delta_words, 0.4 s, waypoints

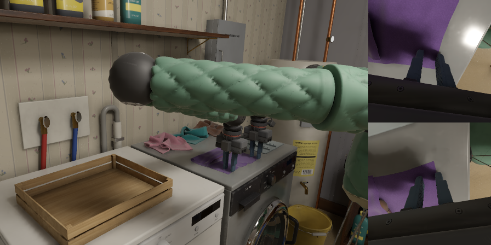R 325 432 1116, 0 100 0, 73 0 -68, 22. L 190 432 979, 0 100 0, 74 0 -68, 23. Base. Camera 449, 1 26 97, 100 -4 0

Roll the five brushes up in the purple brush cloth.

R down 3 tipaway 0 L down 3 B500500500
